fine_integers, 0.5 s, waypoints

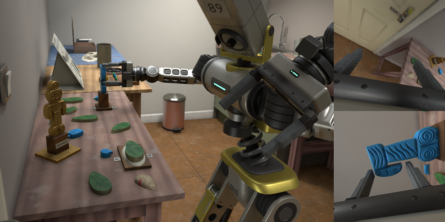R 368 -588 172, 98 -20 0, 0 0 -100, 68. L 278 411 316, 72 -14 -68, 14 -93 34, 110. Base. Camera 569 849 514, -31 -89 -33, -95 31 4
36821,-58840,17208,-11012,13584,-13540,6830,27819,41125,31584,26322,3866,10953,11000,0,0,0

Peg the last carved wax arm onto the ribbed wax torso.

33690,-57741,17104,-12286,13504,-13173,6830,27815,41135,31563,26321,3868,10955,11000,2,2,1
